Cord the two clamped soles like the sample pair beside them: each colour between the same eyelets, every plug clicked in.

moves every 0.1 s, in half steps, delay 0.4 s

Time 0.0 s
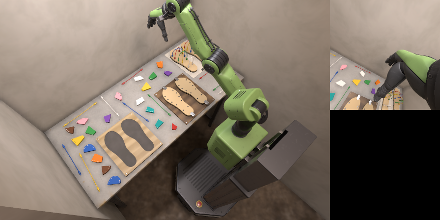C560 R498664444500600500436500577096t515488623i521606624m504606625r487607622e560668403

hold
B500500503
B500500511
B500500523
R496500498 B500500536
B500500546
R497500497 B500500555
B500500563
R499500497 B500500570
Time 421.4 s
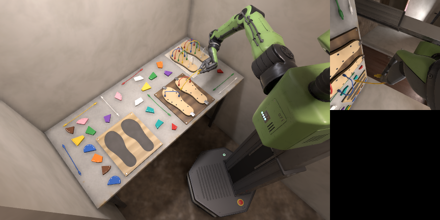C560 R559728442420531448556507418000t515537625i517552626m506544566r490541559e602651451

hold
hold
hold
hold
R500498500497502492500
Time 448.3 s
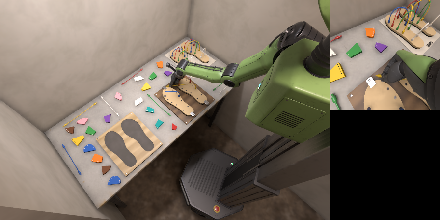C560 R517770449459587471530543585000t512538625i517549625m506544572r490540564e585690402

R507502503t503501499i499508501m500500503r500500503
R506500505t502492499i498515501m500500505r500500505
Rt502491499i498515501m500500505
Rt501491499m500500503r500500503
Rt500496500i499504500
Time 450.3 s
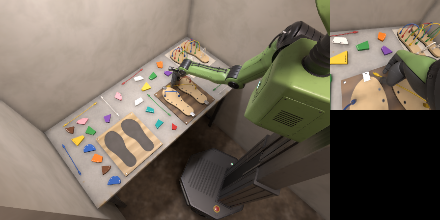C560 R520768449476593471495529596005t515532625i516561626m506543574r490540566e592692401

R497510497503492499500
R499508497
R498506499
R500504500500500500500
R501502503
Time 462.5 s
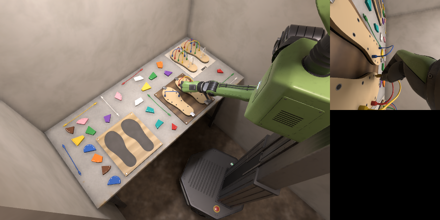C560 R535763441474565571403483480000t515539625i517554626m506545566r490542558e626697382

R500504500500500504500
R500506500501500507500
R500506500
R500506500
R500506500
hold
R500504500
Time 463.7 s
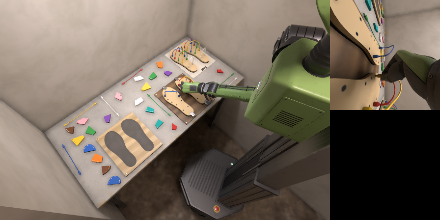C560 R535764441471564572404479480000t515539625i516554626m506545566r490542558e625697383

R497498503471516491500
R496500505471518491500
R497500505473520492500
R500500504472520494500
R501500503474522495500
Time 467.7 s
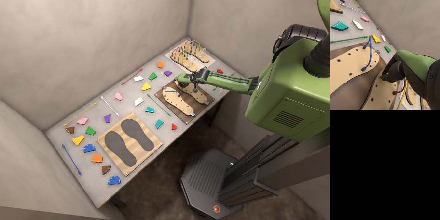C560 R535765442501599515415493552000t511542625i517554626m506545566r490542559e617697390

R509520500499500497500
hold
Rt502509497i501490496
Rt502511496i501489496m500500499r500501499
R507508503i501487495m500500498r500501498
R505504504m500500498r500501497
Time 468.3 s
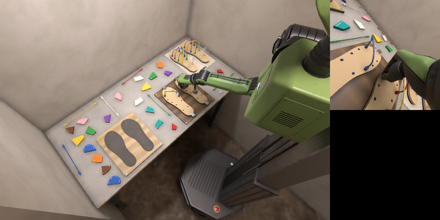C560 R535767441501599515415494552000t514543624i517552626m506545566r490542559e617697389

R502500505i502487495m500500498
R502498505t503506497i502492497m500500501r500499501
Rt502498499i500501499m500500506r500498506
Rt502492500i499508500m500501507r500498508
R504500502t501492500i498508500m500500506
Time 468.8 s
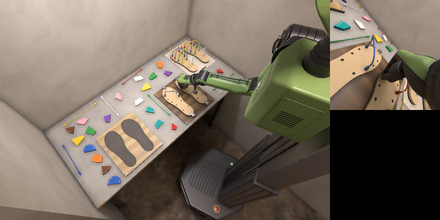C560 R535767440502599514415494552000t513543624i516552626m506545564r490543557e616697389

Ri498508500m500499506r500499506
Ri499506500m500499506
Rm500499505r500499503
R501500503r500500499
R499490511500502500500i500499500
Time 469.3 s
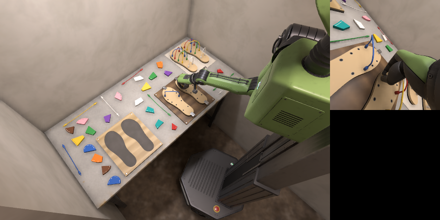C560 R535767441502599514415494552001t515535624i516558625m506545571r490541565e617697389

R501482518500506500500i500498500m499500500
R500484515
Rm500500499
Rm500500498
R500500500t500503500i500497500
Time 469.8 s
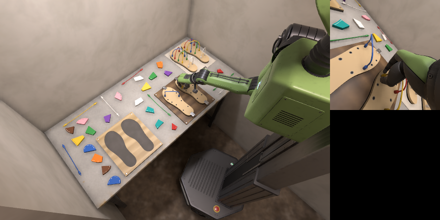C560 R535765442503599515415495553004t515533624i515562625m506543577r490540566e617696391

Rt500504500i500496500
Ri500496500
Rt500504500i500496500
Rt500503500i500496500
Rt500503500i501495500
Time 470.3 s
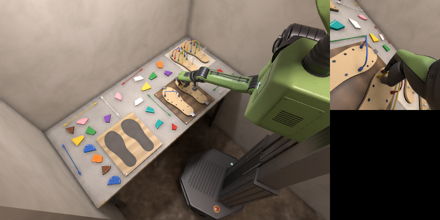C560 R535764444503599514416495554001t515535624i516558625m506544575r490540566e617696391

Rt500504500i501495499
Ri501494499
Rt500505500i501494499
Rt500506500i501495499
Rt500506499i500497499
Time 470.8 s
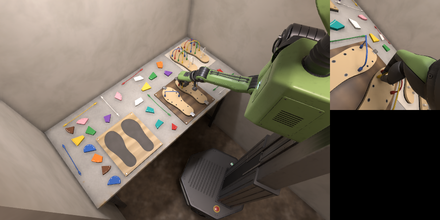C560 R535764444503599515416494554000t515538625i516554626m506543574r490540566e617696391

Rt500508497i501491497m500500499r500500499
Rt501510496i502488496m500500497r500500497
hold
Rm501500497r500500497
Rt500513496m501500497r500500497
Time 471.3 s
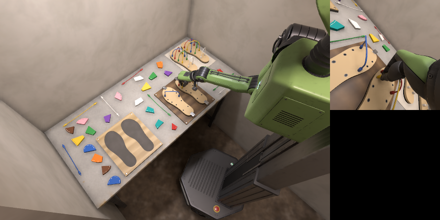C560 R535764444503599515416494554000t515539626i516553626m506544574r490540566e617696391

R501504498t500514496i501489496m500500497r500500497
R500506496t500515495i501488495m500500497r500500497
R501506494500498500500t500516495i502487495m500500497r500500497
Rt500514496i502490496m500500497
Rr500501499
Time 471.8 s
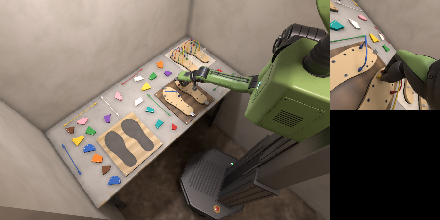C560 R535764444503599515416494554000t516539625i517551625m507544569r490540561e617696391

Rm500501499r500502500
Rt500513497
Rt500513496m500500501
hold
R498508499t500513496
R498510499t500514496i501489496
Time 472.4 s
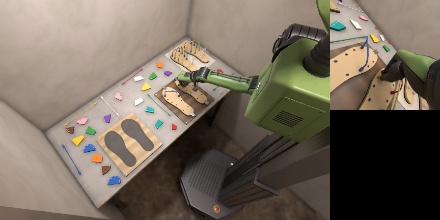C560 R535764443502599515416494553000t516539626i517551625m506544566r490542559e617696391

R501512498i501490496
R503514499
hold
hold
R502516501r500500501
R502518501
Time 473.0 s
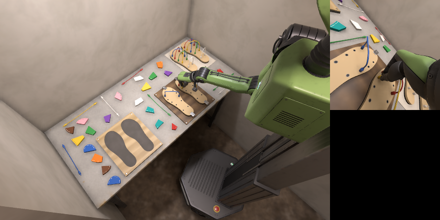C560 R535764443502599515416494553000t515539626i517551625m506544567r490542559e617696391

R504520502499500497500
R506520501
hold
R506520501
R506520501
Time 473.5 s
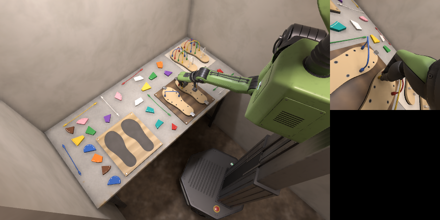C560 R535764443502599515416493553000t515539626i517551625m506544567r490542559e616696391

hold
hold
R508522502
R508524502
R508524502
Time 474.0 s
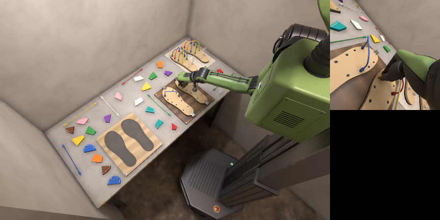C560 R535764443502599515415493553000t515539626i517551625m506544567r490542560e616696391

hold
hold
R508526502
R508528502
hold
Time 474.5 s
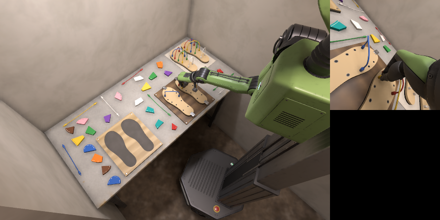C560 R535764443502599515415493553000t515539626i517551625m506544567r490542560e616696391

hold
hold
R509524500
hold
R504512500498500499500
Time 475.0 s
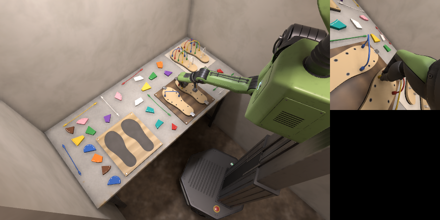C560 R535765443502599515415493553000t515539626i517551625m506544567r490542560e616696391

R497500501t501513496
R497498501t500509497i501495498m500500502r500499501
R498500499500500500500t500500498i500504500m500500505r500498504
Rt500494498i499511500m500500506r500498506
Rt500493498i498513500m500500506
Rt501494499i499512498
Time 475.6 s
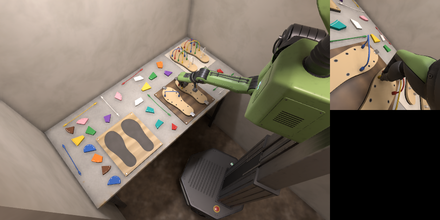C560 R535765443502599515415494553000t515539626i517551625m506544567r490542560e616697391

Ri499506500
Rt500499500i500501500
Ri500499501
Rt500501500
hold
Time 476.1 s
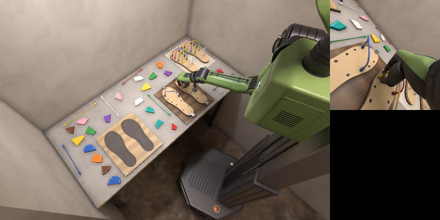C560 R535765443502599515415494553007t515531624i516563625m506544574r490540566e616697391

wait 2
R489486486497498501500t500498500i500502500
R479468470
R473442463497498501500
R467422467497496501500
R450416484497496497500
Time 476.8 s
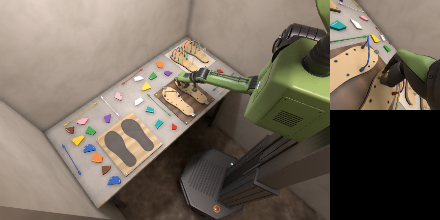C560 R535765443502599515415494553007t515531624i516563626m506544575r490540566e616697390

R433424502498494490500
R422430510498490486500
R420430511499486482500
R421428510497482479500
R425430509496480476500
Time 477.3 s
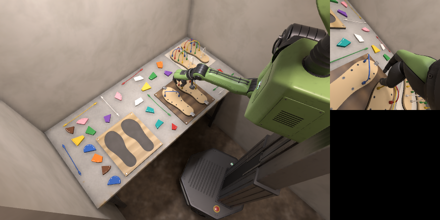C560 R525747436502599513414496550010t515529624i516564626m506544575r490540566e609697389

R437440508496482480500
R450452508496484485500
R467468505498490490500
R480480504498494495500
R493492501499498497500
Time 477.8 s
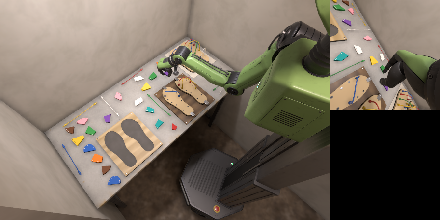C560 R505729439518598512408513537010t515529624i516564626m506544575r490540566e581690396

hold
R500500500
hold
B501500500
B508500500
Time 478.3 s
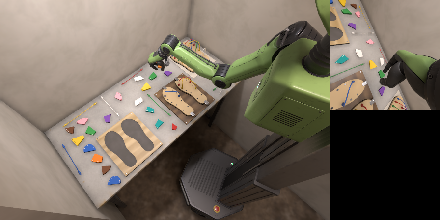C560 R499722440525596511407520530010t515529624i516564626m506544575r490540566e573686398

B522500500
B538500500
B549500500
B556500499
B558500499
B554500499
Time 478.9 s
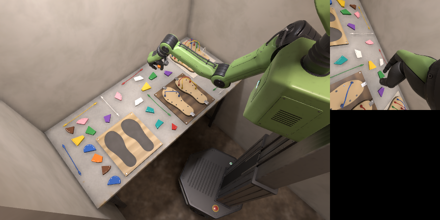C560 R495721442524596512407519530010t515529624i516564626m506544575r490540566e566686402

B545500500
B533500500
B518500500
B505500503
B499500511
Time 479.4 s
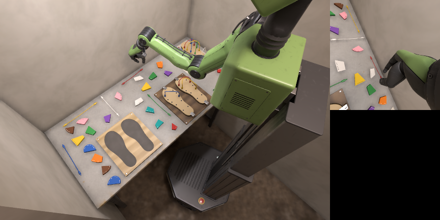C560 R467723456525596511407520530010t515529624i516564626m506544575r490540566e541686415

B498500522
R499500497 B499500533
B500500543
B501500552
R498500499 B501500560
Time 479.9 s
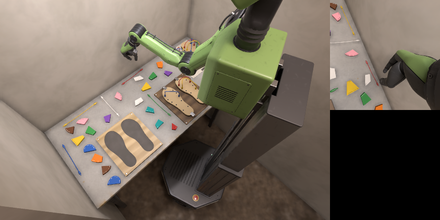C560 R460722457524596512406520529010t515529624i516564626m506544575r490540566e535686416

B500500567
B500500573
B500500577
R498500499 B500500580
R499500497500498500500 B500500580
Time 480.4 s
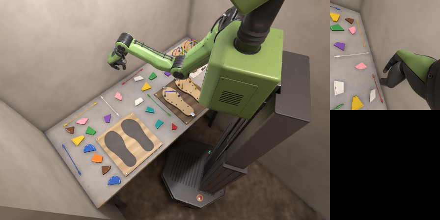C560 R441722435522596516403520511010t515529624i516564626m506544575r490540566e521686407

B500500581
R501498498500500500500 B500500579
B500500576
R500500500 B500500571
B500500564
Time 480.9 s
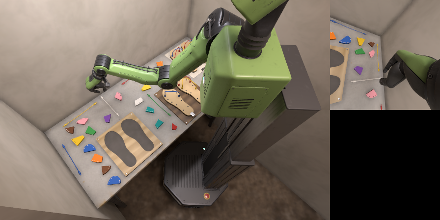C560 R421722394516596522404520482010t515529624i516564626m506544575r490540566e505686391

R502500501 B500500557
B500500548
B500500539
R499500502 B500500528
B500500518
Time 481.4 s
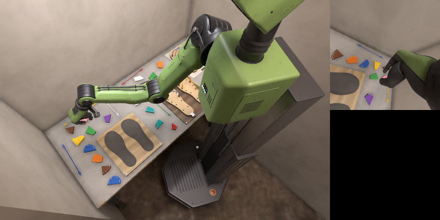C560 R413722354510596525412520458010t515529624i516564626m506544575r490540566e496686373

R499500502 B499500508
R501500503 B495500501
B489500499
B488500499
hold
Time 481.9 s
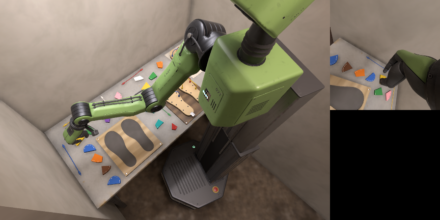C560 R413722336507596526417520448010t515529624i516564626m506544575r490540566e493686366

hold
hold
hold
hold
hold
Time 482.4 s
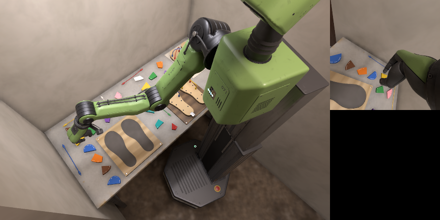C560 R418722339506596526417520448010t515529624i516564626m506544575r490540566e497686368

hold
hold
hold
R498502499500500500500
R502510501e500510500
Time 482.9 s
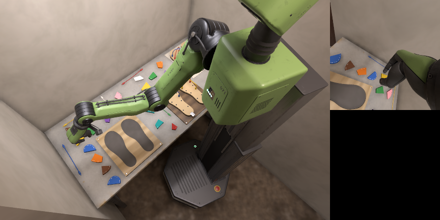C560 R417722338507596526417520448010t515529624i516564626m506544575r490540566e497686368

R502522501e500524500
R502536501e500536500
R498546499e500540500
R498552499e502542501
R500548500e500542500
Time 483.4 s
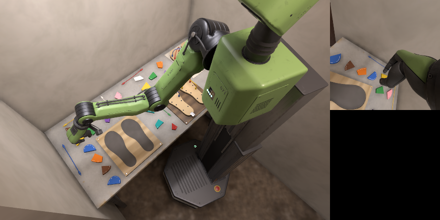C560 R417724338507596526417520448010t515529624i516564626m506544575r490540566e497689368

R502542501e500542500
R503540499e500542500
R500540500e500542500
R500542500e500542500
R500540500e498542499
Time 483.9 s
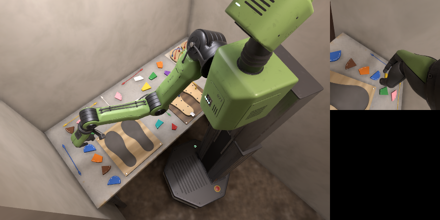C560 R416736338507596526417520448010t515529624i516564626m506544575r490540566e497700368

R500542500e500542500
R500540500e498542499
R500542500e498542499
R500542500e500542500
R500540500e498540499
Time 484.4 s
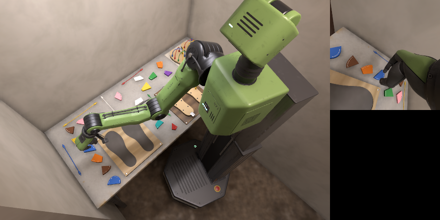C560 R417747338507596526417520448010t515529624i516564626m506544575r490540566e497711368

R500532500e498540499
R500518500e496530498
hold
hold
hold
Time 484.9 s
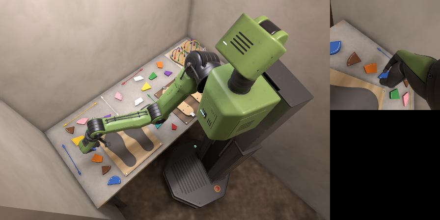C560 R417759338507596526417520448010t515529624i516564626m506544575r490540566e497722368

hold
hold
Rt500497501i499504501
Rt499486502i498517502
Rt500472502i499531501
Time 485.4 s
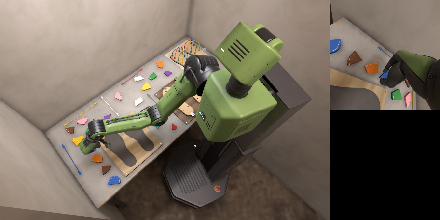C560 R416760338507596526417520448010t515529624i516564626m506544575r490540566e497724368

Rt500464498i500535497
Rt501471497i501525496
hold
hold
hold
hold
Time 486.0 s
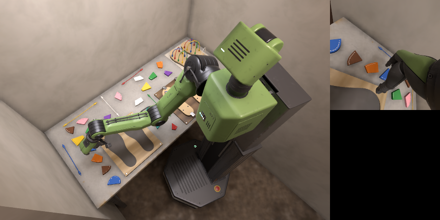C560 R417760338507596526417520448063t515494625i515600625m506544575r490540566e497724368

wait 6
R490504484498498499500t500504501i500496501
R476510467496498500500
R464514448493496501500
R461518438492494503500
R462514439491494505500
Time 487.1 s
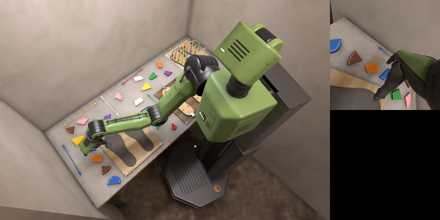C560 R416760338507596526417520448072t515488623i515605624m506544575r490540566e496723367

R470512446493496506500
R481508460494496504500
R489504475497498503500
R496500485
R498500490
